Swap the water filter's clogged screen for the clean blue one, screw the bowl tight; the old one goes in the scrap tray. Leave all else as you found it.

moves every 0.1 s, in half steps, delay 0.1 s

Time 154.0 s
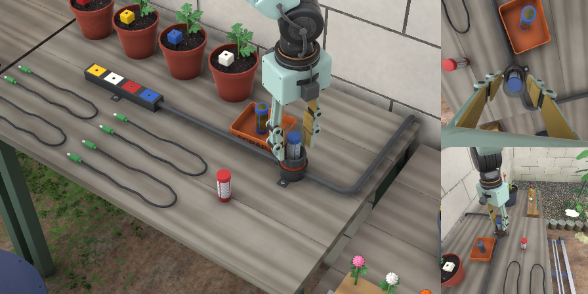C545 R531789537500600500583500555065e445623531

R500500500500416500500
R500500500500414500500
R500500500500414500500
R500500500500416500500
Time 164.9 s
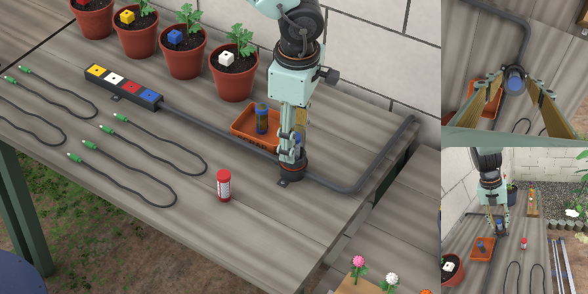C545 R531788537500600500462500408065e445623531

hold
hold
R500498500500500500460
R500500500500500500460
R500500500500500500460
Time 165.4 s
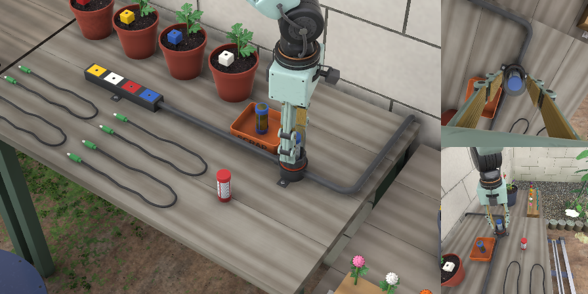C545 R531788537500600500463500407065e445623531

R500500500500500500460
R500500500500500500490
R500500500500500500490
R500500500500520500490
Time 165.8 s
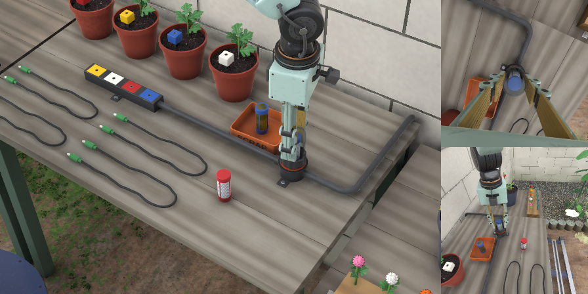C545 R531788537500600500463500407050e445623531

R500500500500552500500
R500500500500576500500
R500500500500584500500
R500500500500586500500
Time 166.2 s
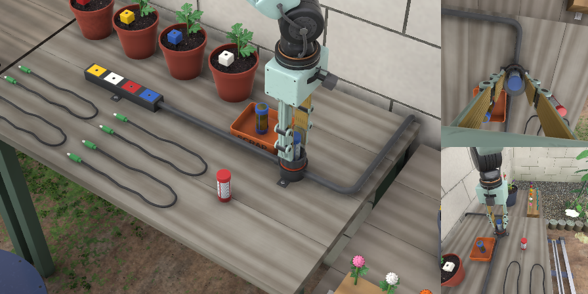C545 R531789537500600500435500424050e445623531

R500500500500584500500
R499500498500584500500
R499500498500584500500
R497500499500586500500
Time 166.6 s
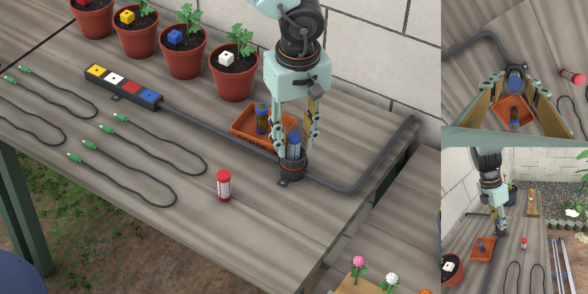C545 R531789537500600500403500476050e445623531

R497500499500586500500
R497500499500584500500
R497500499500584500500
R497500499500586500500
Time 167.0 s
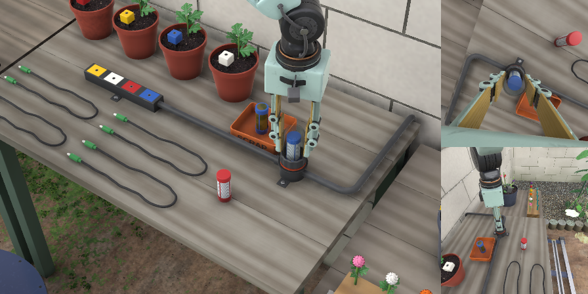C545 R532789537500600500407500538050e445624531

R497500499500586500500
R496502500500584500500
R496502500500584500500
R496502500500586500500
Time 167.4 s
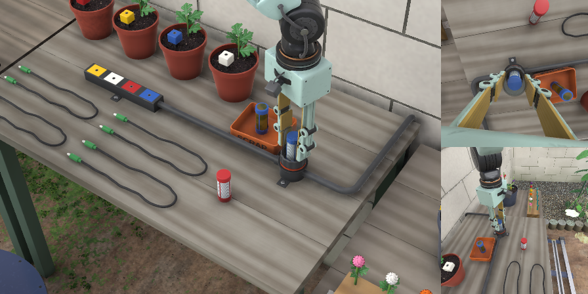C545 R532789537500600500447500585050e445624531

R496502500501586502500
R496502500501584502500
R496502500501584502500
R496502500501586502500
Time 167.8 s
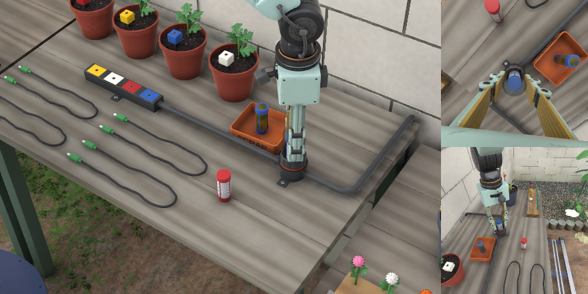C545 R532789537501600500506500600050e445623531

R496502502501586502500
R495502502501584502500
R495502502501584502500
R496502502501584502500
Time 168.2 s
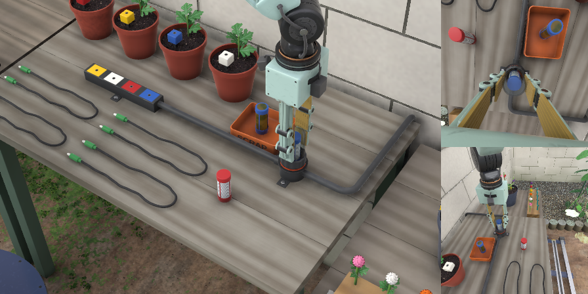C545 R532789537501600500564500577050e445623531

R496502502501584502500
R496502502503586501500
R497502503502586499500
R497502503500586500500
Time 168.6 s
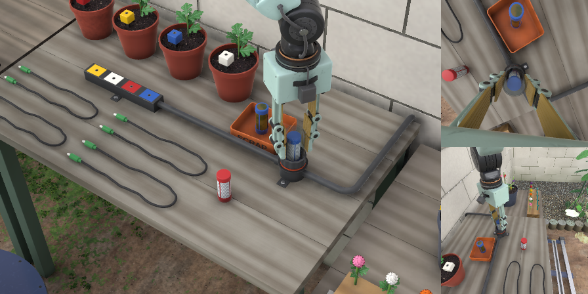C545 R531789537500600500597500525050e445624531

R497502503500584500500
R497502503502584499500
R499502503502580499500
R499502503502550499500
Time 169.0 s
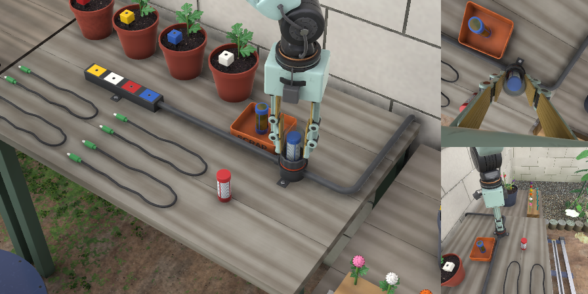C545 R531789537500600499593500464050e445624531

R499502503500518500500
hold
hold
R499502503500498500515
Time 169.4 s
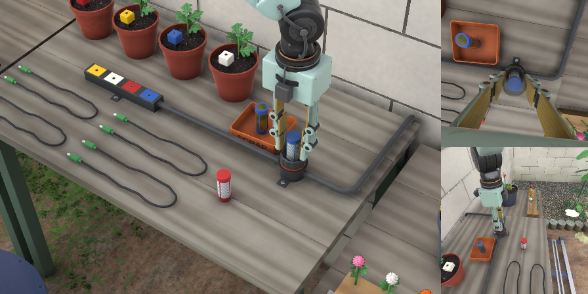C545 R531789537500600500583500444050e445624531

hold
hold
hold
R500498500502494499500
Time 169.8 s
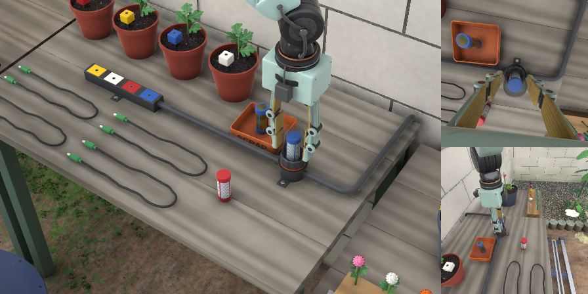C545 R531789537500600500583500444065e445624532

R500498500502466499500
R500500500500434500500
R500500500500418500500
R500500500500414500500
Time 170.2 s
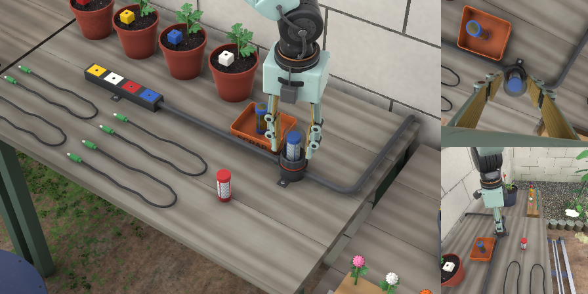C545 R531789537500600500596500473065e445624531

R500498500500416500500
R500500500500416500500
R500500500500416500500
R500500500500414500500
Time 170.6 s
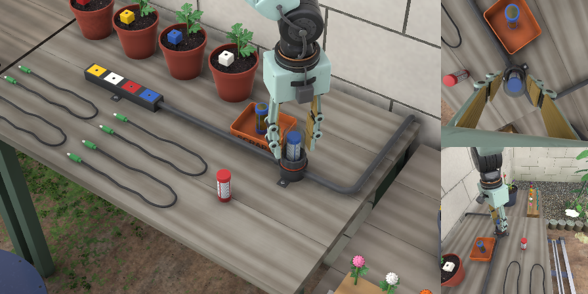C545 R531789537500600500594500534065e445623531

R500500500500414500500
R500500500500414500500
R500500500500416500500
R500500500500416500500
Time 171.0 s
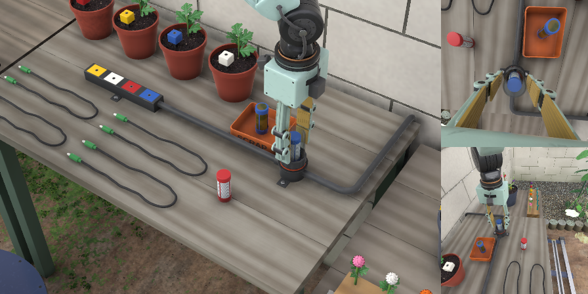C545 R531789537500600500556500583065e445624531

R500500500500416500500
R500500500500414500500
R500500500500416500500
R500500500500416500500
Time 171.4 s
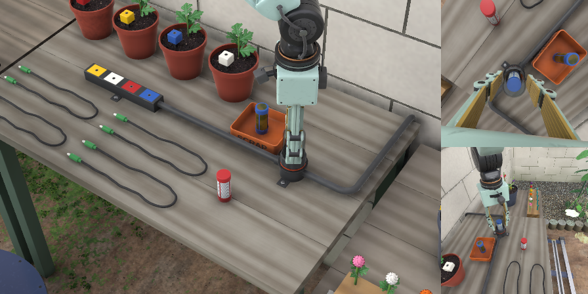C545 R531789537500600500496500600065e445624531

R500500500500416500500
R500500500500416500500
R500500500500414500500
R500500500499414498500
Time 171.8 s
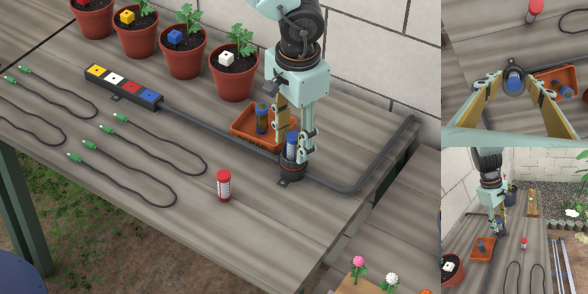C545 R531789537500600500439500579065e445624531

R500500500499416498500
R500500500500416500500
R500498500500416500500
R500500500500416500500
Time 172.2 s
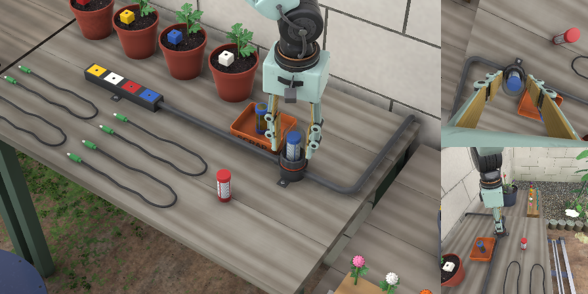C545 R531789537500600500404500528065e445623531

R500500500500416500500
R500500500500416500500
R500500500500414500500
R500498500500414500500
